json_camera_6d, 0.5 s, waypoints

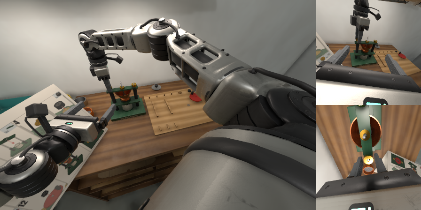R -246 -89 545, 0 72 70, 39 64 -66, 34. L -208 6 367, 10 -56 82, 99 7 -8, 106. Base. Head -44 44. Camera 501, 0 -72 -69
{"right": {"position": [-0.246, -0.089, 0.545], "rotation": [0.920, -0.274, 0.280, 0.392, 0.639, -0.662], "gripper": 0.034}, "left": {"position": [-0.208, 0.006, 0.367], "rotation": [0.013, -0.826, -0.563, 0.995, 0.069, -0.078], "gripper": 0.106}, "base": [0.000, 0.000, 0.000], "head": [-0.769, 0.768]}

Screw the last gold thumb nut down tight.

{"right": {"position": [-0.246, -0.089, 0.545], "rotation": [0.129, -0.690, 0.712, 0.992, 0.089, -0.093], "gripper": 0.034}, "left": {"position": [-0.208, 0.006, 0.368], "rotation": [0.013, -0.826, -0.563, 0.995, 0.069, -0.078], "gripper": 0.106}, "base": [0.000, 0.000, 0.000], "head": [-0.768, 0.767]}
